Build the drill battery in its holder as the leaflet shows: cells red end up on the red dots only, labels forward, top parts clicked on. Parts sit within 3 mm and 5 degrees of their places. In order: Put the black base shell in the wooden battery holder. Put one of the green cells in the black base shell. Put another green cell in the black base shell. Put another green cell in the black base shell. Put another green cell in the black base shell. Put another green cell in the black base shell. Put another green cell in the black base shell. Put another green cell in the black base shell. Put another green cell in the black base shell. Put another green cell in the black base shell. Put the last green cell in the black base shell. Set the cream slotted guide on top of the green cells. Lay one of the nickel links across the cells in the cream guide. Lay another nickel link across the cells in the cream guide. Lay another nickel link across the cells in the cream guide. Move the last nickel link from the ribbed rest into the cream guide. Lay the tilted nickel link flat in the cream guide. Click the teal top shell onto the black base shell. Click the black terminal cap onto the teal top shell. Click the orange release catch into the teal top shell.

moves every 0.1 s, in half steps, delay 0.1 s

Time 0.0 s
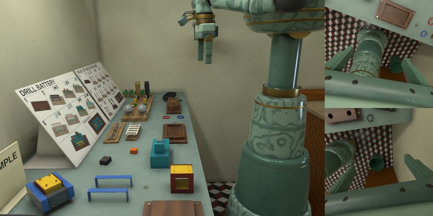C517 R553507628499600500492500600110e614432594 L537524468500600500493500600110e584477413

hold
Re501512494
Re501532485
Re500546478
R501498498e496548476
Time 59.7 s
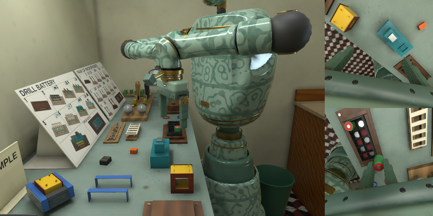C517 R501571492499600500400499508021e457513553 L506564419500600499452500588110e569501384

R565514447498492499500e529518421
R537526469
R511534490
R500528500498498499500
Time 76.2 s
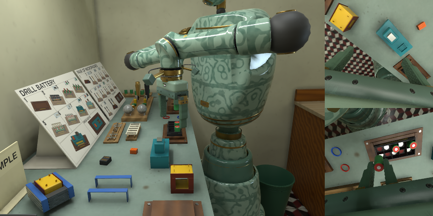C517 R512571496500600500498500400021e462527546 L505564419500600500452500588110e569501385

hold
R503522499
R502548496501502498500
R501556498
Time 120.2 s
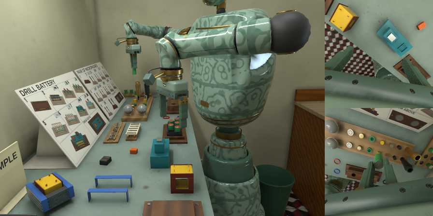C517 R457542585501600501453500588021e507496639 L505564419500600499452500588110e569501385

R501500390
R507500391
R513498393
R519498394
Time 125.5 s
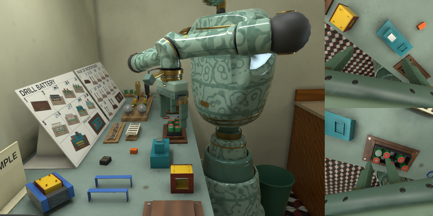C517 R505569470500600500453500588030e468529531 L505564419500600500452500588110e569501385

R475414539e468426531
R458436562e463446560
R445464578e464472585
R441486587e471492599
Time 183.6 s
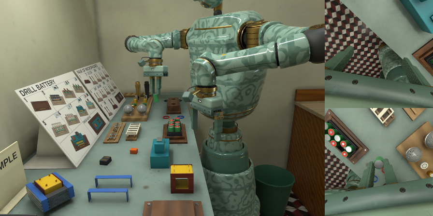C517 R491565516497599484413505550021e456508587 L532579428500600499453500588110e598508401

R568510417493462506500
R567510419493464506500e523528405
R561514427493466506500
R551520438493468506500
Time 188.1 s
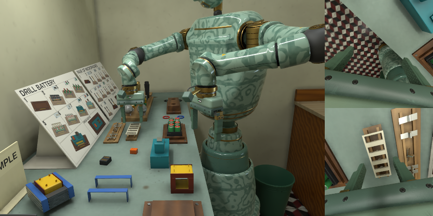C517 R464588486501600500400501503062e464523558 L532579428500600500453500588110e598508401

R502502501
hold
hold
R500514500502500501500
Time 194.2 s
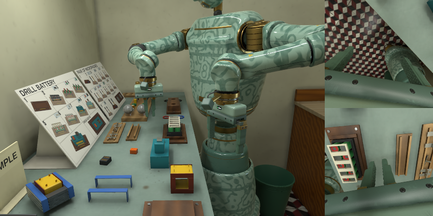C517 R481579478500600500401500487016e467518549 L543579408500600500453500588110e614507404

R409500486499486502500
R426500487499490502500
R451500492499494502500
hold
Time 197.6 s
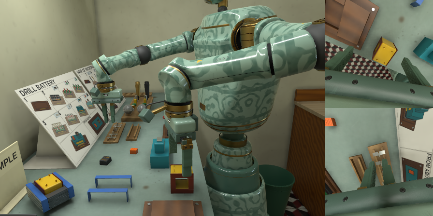C517 R444583469500600500400500501016e474522535 L508579382500600500477500597110e575507360

R500560500500496500500
R503548499499496502500
R502534501
R502522501
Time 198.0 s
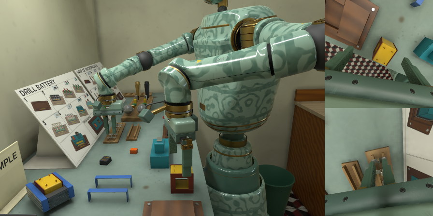C517 R444593469500600500400500499016e476527533 L508579382500600500477500597110e575507360

R502512501
hold
R500500500
R500500500500500500484
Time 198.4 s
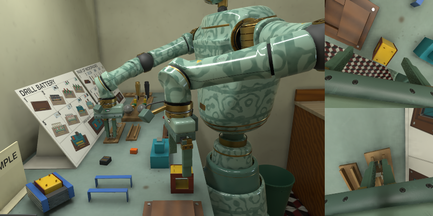C517 R444596469499600500400499499016e476529533 L508579382500600500477500597110e575507360

hold
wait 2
R500496500
R500480500
R502458501
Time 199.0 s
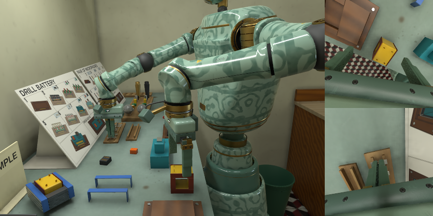C517 R444596469500600500400500498003e476529533 L508579382500600500477500597110e575507360

R502438501
R505426503500502500500
R535432501
R565448502501502498500
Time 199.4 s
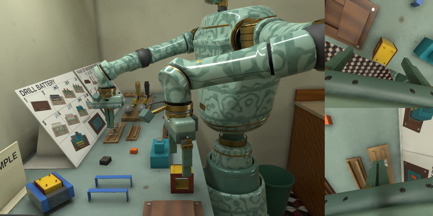C517 R444583469499600500400499499003e474523535 L508579382500600500477500597110e575507360

R590470503501502498500
R600490503501502498500
R602500504
R605500503501502498500
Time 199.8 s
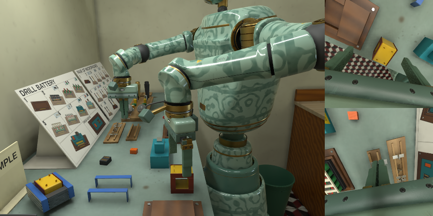C517 R462576469499600499400499501003e471519541 L508579382500600500477500597110e575507360

R605500503
R605500503501502498500
R606500501
R606500501501502498500
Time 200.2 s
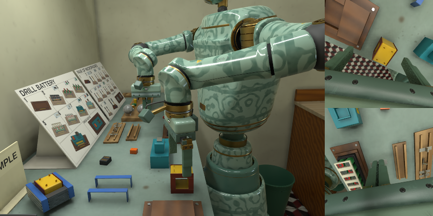C517 R485576470499600500400499502003e471517541 L508579382500600500477500597110e575507360

R598500502
R588504502499502497500
R555516501
R522528501
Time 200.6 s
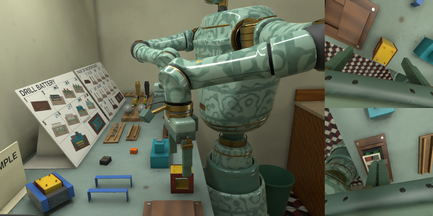C517 R506577470499600500400499504003e472514534 L508579382500600500477500597110e575507360

R506526501
R502516501
hold
hold
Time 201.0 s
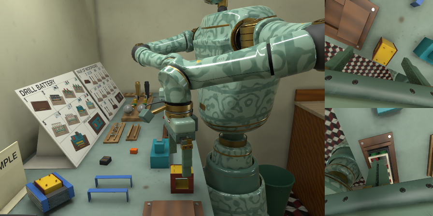C517 R508582470500600500400500504003e473518533 L508579382500600500477500597110e575507360

R500500500
hold
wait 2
R502510501502500501500
R502520501
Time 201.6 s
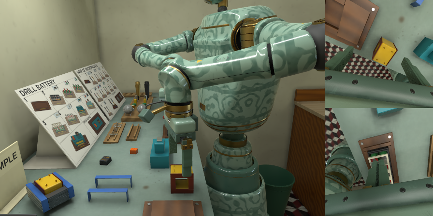C517 R508582470500600500400500504003e473518533 L508579382500600500477500597110e575507360

R500518500
R499512502
R499508502
hold
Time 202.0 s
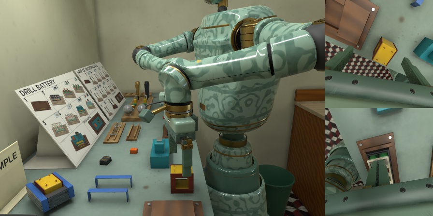C517 R508586470500600500400500504003e474521533 L508579382500600500477500597110e575507360

hold
R502498501
R502498501500500500511
hold
hold
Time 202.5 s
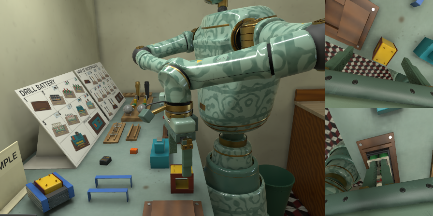C517 R508586470500600500400500504014e474521533 L508579382500600500477500597110e575507360

hold
R500496500
R500476500e497490501
R495458502500500500503
R460464505
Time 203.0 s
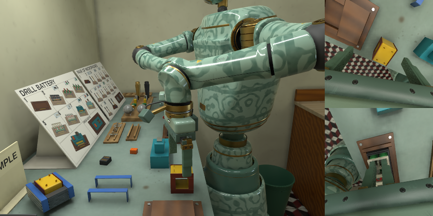C517 R508584470500600500400500504014e474520533 L508579382500600500477500597110e575507360

R423478508500498500500
R404490510500496500500
R397498511
R397500513500498500500e495512538
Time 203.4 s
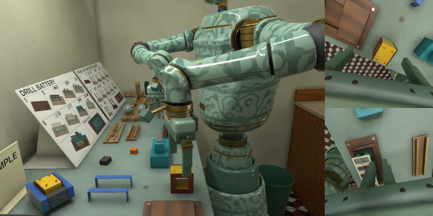C517 R494579472500600500400500502017e471516540 L508579382500600500477500597110e575507360

R398500514e497514530
R397500513499498502500
R396500510499496502500
R397500511
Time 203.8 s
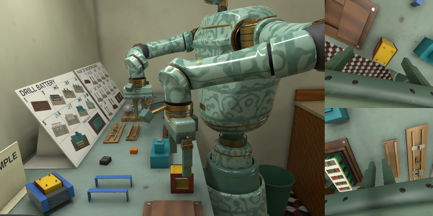C517 R471579474500600500400500501017e470518547 L508579382500600500477500597110e575507360

R399502512
R413512512499498502500
R432526508
R463534503
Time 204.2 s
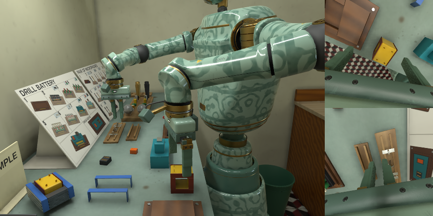C517 R447581477501600500400501499017e471521545 L508579382500600500477500597110e575507360

R489536499
R501528498
R503516499501498503500
R503508499
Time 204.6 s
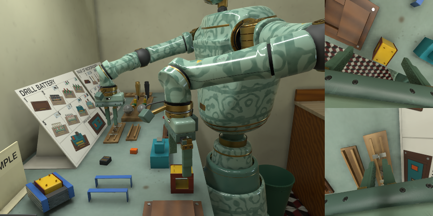C517 R444587477500600500400500498017e472524544 L508579382500600500477500597110e575507360

hold
hold
hold
R498514499498502499500
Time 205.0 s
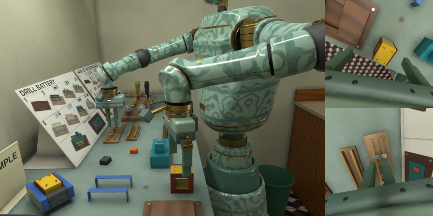C517 R444588477499600500400499498017e472525544 L508579382500600500477500597110e575507360

R496530498
R498532499
R500524500500502500500
R500516500
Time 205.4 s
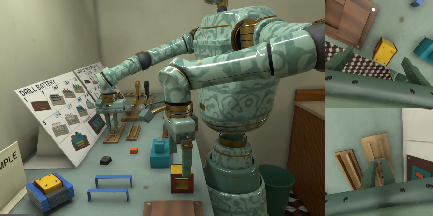C517 R444594477500600500400500499017e473528542 L508579382500600500477500597110e575507360

R502510501
R502504501
hold
R500500500
R500500500500500500484
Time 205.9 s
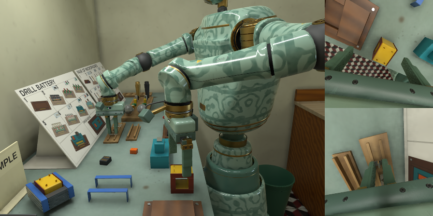C517 R444596477500600500400500499017e474529542 L508579382500600500477500597110e575507360

hold
hold
hold
R502488501
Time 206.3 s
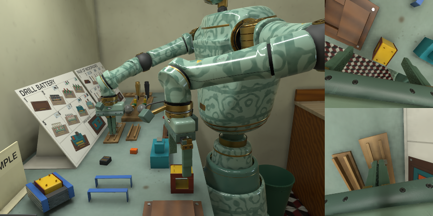C517 R444596477500600500400500499003e474529542 L508579382500600500477500597110e575507360

R502470501
R500448500
R502430501
R520428500
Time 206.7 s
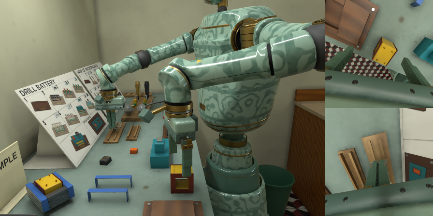C517 R444588477500600499400500499003e473526543 L508579382500600500477500597110e575507360

R553440501500502500500
R580460500
R596482499501502498500
R602496500
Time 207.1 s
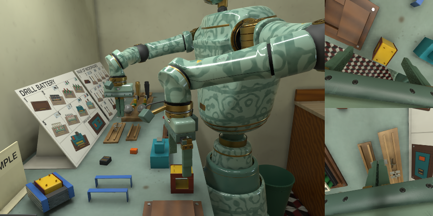C517 R457576477499600499400499501003e470519548 L508579382500600500477500597110e575507360

R604500500501502498500
R606500499
R606500499501502498500
R606500499
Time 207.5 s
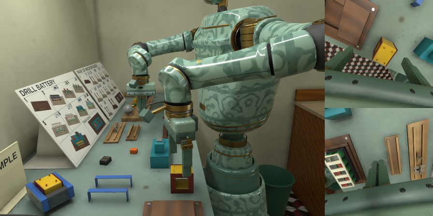C517 R479576477499600499400499502003e470517549 L508579382500600500477500597110e575507360

R606500499
R602500500499502497500e505500465
R596502499e507502461
R572510498e509506467
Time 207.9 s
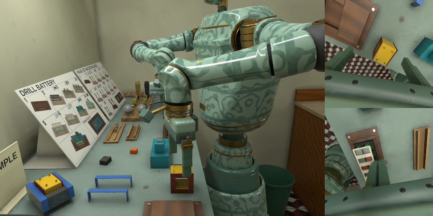C517 R502576477500600499400500503003e470515543 L508579382500600500477500597110e575507360

R536524499500502500500e509518482
R511528501
R502522501
R502512501
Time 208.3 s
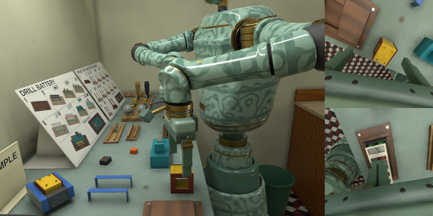C517 R509581476500600499400500504003e472518538 L508579382500600500477500597110e575507360

hold
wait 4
R500498500
R498498499
hold
